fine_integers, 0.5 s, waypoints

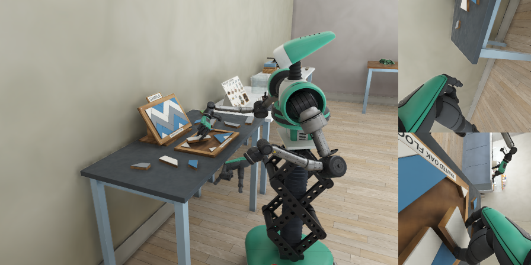R 522 -265 58, 60 23 -76, -36 93 0, 28, tips 15 17 124, 15 76 125, 6 45 63, -10 43 56, -22 42 51. L 360 436 112, 33 55 -76, -86 51 0, 72, tips 15 12 123, 15 -105 124, 6 -43 74, -10 -40 66, -22 -39 60. Base. Camera 392 1572 773, 7 -94 -35, -100 -6 -3
52239,-26495,5808,-4407,24049,1641,2804,1542,1722,12423,1495,7563,12496,649,4488,6254,-997,4259,5566,-2187,4176,5050,35969,43574,11247,-12328,21682,4488,7161,1507,1228,12299,1498,-10543,12365,607,-4324,7439,-983,-4024,6598,-2156,-3879,6004,0,0,0

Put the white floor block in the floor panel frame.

52040,-26507,4408,-4485,23967,1385,1392,1677,3726,12020,1762,5695,12120,649,4490,6246,-1044,4209,5627,-2149,4176,5047,35975,43622,11255,-12253,21622,4400,7154,1502,1195,12310,1486,-10566,12416,610,-4323,7429,-986,-4029,6593,-2121,-3876,6026,-53,-49,-2
